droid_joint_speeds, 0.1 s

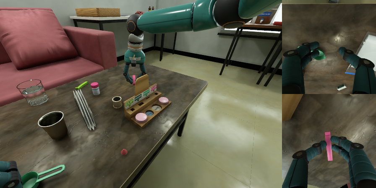R joints 75 57 -44 72 65 -77 -30, 618 -323 65, 9 2 -100, 54 84 6, 9, tips 0 -14 145, 12 11 147, -12 12 146. L joints 51 37 -39 130 -139 113 172, 337 122 82, -1 0 -100, -21 98 0, 46, tips 0 32 145, 12 -31 146, -12 -31 146. Torso joints 278. Base. Head -34 34. Camera 158 -50 337, 69 -47 -56, -56 -83 0

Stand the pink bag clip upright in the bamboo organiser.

[-0.86, 0.62, 0.57, 1.17, -0.27, 0.64, 1.62, 1.00, 0.000, 0.000, 0.000, 0.000, 0.000, 0.000, 0.000, 0.000, 0.000, 0.00, 0.00, 0.00, 0.00, 0.00, 0.00, 0.00, 0.63, 0.000, 0.000, 0.000, 0.000, 0.000, 0.000, 0.000, 0.000, 0.000, 0.000, 0.000, 0.000, 0.00, 0.00, 0.00]
